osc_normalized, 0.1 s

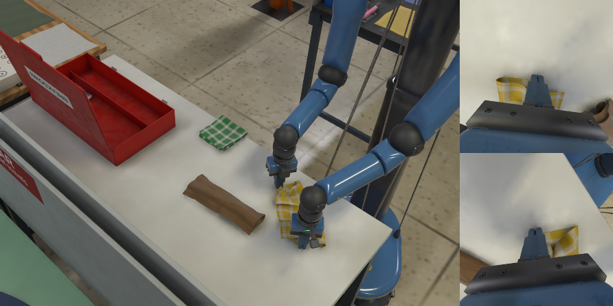R 404 -167 14, 1 0 -100, -83 55 -1, 3. L 546 43 15, 0 0 -100, 59 -81 0, 2. Base. Camera 1347 427 1305, -52 -46 -72, -68 73 3

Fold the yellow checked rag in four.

[-0.002, 0.011, 0.044, 0.002, 0.005, -0.007, 1.00, -0.009, 0.002, 0.045, -0.003, -0.001, 0.019, 0.97, 0.000, 0.000, 0.000]
